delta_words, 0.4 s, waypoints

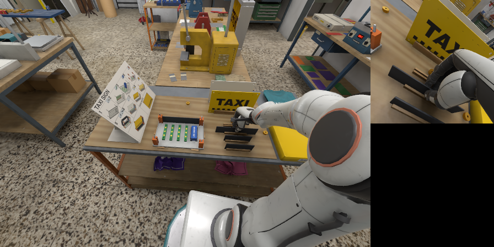R 297 649 493, 0 100 0, 8 0 100, 0, tips 21 57 176, 33 76 178, 9 77 177, -14 57 88, -30 57 79. Base. Head 11 51. Camera 708, 0 78 63, 100 0 0

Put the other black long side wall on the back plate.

R up 3t503523491i498489495m499489494r500501494l500502496 B500500500
